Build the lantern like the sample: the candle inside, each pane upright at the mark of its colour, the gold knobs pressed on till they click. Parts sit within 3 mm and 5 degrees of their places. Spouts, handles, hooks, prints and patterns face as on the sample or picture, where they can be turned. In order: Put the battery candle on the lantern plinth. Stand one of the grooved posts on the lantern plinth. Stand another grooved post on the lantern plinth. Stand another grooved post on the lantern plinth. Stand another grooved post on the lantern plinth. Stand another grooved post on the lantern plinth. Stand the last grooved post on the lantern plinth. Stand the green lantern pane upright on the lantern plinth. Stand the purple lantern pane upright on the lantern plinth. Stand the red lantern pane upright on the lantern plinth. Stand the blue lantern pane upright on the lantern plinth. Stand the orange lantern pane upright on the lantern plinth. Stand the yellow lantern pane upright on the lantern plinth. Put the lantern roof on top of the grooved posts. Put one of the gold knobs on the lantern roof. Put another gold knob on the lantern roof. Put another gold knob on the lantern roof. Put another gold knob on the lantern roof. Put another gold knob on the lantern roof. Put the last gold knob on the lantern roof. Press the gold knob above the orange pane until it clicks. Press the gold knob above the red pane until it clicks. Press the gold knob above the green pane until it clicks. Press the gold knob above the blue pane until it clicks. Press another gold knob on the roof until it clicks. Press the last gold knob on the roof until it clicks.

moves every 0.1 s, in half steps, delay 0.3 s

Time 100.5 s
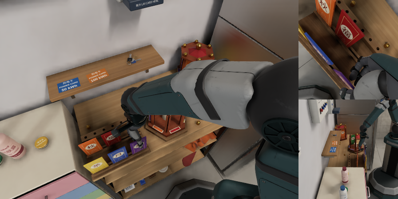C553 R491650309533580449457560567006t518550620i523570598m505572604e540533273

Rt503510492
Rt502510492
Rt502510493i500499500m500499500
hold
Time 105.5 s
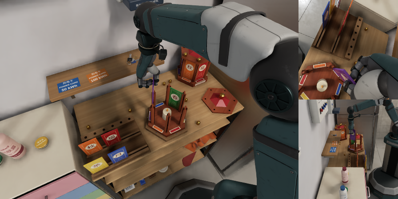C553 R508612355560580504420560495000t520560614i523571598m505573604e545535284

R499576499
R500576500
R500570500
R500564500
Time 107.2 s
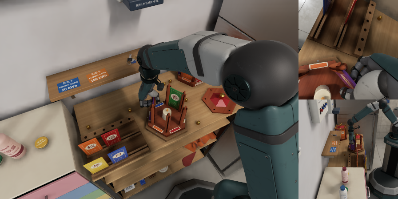C553 R508644355560580504420560495010t517547621i523571598m505573604e540541292

hold
R497498500
R496494498
R496476498
R497458500
R496456498
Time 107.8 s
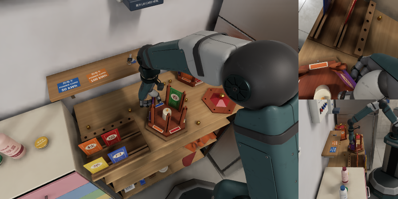C553 R508644355560580504420560495016t516541624i523571598m505573604e540541292

R490462495500502500500
R475460485499510499500
R460456475499518499500
R447456465500526500500
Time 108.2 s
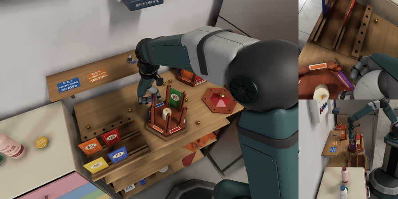C553 R507637355560580505420560495016t516541624i523571598m505573604e541539290

R444462462500534500500
R446472460500538500500
R449482460500538500500
R453488462500538500500
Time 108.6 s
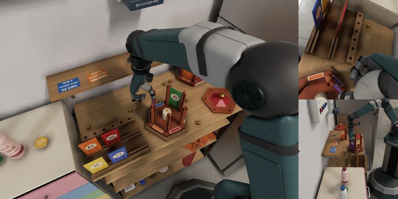C553 R500628350560580497420560504016t516541624i523571598m505573604e540538286

R456494462500538500500
R459502462500538500500
R459508462500536500500
R460512461500536500500
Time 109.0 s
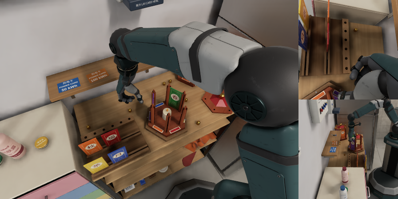C553 R489624341557580481424560525016t516541624i523571598m505573604e537537283

R460516461500538500500
R459522459500538500500
R456530456500538500500
R453540453500536500500
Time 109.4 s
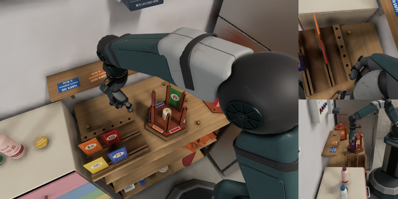C553 R480625332550580467433560544016t516541624i523571598m505573604e535538281

R453546453500532500500
R460544464500522500500
R471534475500512500500
R486518488501506501500
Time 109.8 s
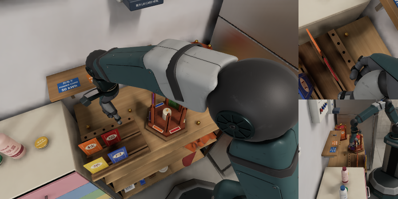C553 R470631323540580454448560560016t516541624i523571598m505573604e531539279

hold
hold
R500500500
R500504500
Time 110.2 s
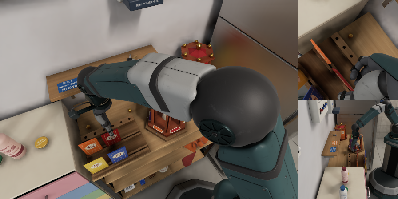C553 R464638317534580450455561566016t516541624i523571598m505573604e526541278

R500516500
R500530500
R500540500
R500542500
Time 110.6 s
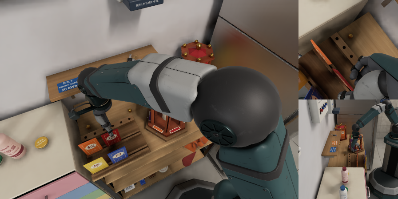C553 R464638317534580450455560566016t516541624i523571598m505573604e527541278

R500538500
R500530500
R500518500
hold
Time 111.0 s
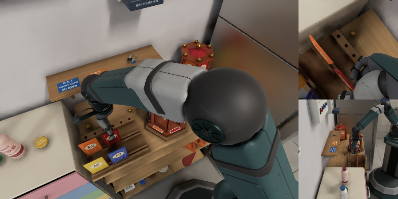C553 R464646317534580450455560566016t516541624i523571598m505573604e524543280

hold
hold
Rt502512495
hold
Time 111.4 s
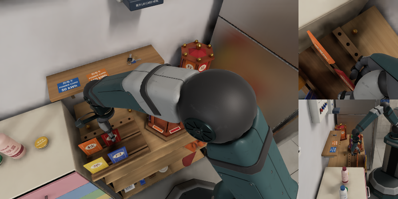C553 R464650317534580450455560566016t516541624i523571598m505573604e523544281

Rt502512495
Rt502512494
Rt503511493
Rt503511493
Rt503510492
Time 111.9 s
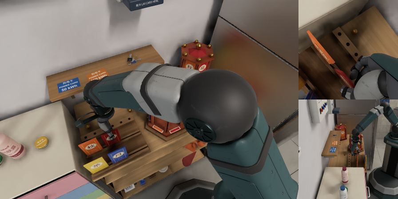C553 R464650317534580450455560566005t518552619i523571598m505573604e523544281

Rt502510492
hold
hold
R500478500
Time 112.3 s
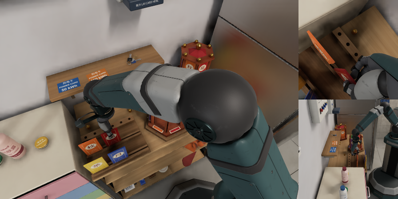C553 R464650317534580450455560566000t520561614i523572597m505574603e523544281

R503458500
R507454502
R517460506
R534456512
R553442516
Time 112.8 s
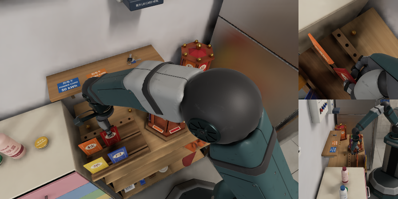C553 R464646317534580450455560566000t520562614i523573597m505574603e524543280

R567430519
R576424519499496499500
R579422519499494499500
R582424516499492499500
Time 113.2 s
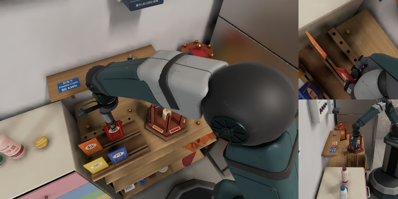C553 R470636319534580450455560566000t520562614i523573597m505574603e531538277

R582424516499490499500
R583426515499490499500
R586430515499492499500
R590436517
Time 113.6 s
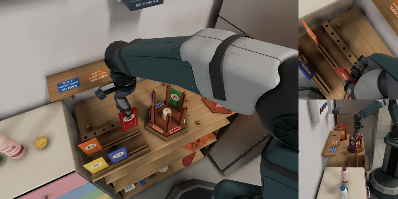C553 R487620323535580451453560565000t520562614i523573597m505574603e544531272

R596446520499500499500
R600458524499504499500
R595480528499508499500
R588500532499510499500
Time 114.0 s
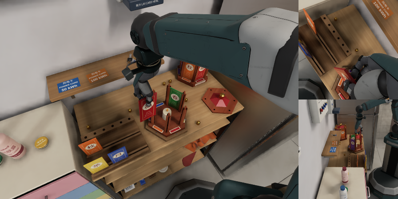C553 R505606326538580453450560562000t520562614i523573597m505574603e554527265

R567516530499510499500
R545524524500508500500
R521518513500504500500
hold
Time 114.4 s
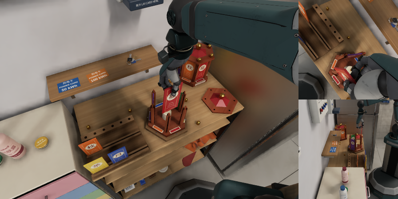C553 R524601331536579451453561564000t520562614i523573597m505574603e560526262

hold
hold
R500502500
R500506500
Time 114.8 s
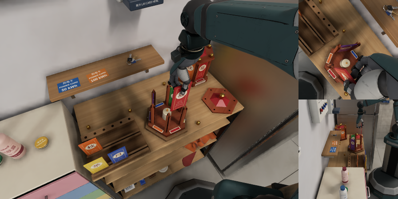C553 R530604334534579449456561566000t520562614i523573597m505574603e561526263

R500510500
R500512500500498500500
R500512500
R500512500
R500512500
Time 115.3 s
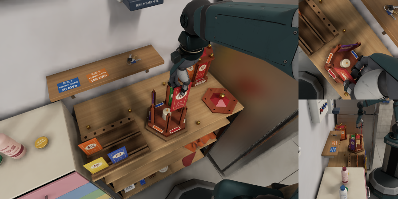C553 R530605334534579449456561565000t520562614i523573597m505574603e561526264

R500512500
R500512500
R500512500
R500512500
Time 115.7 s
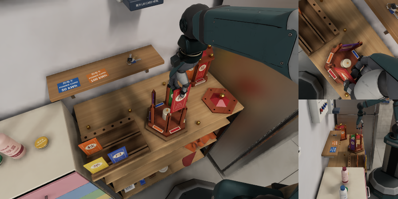C553 R530608334534579449455561565000t520562614i523573597m505574603e561526264

R500510500
R500510500
R500510500
hold
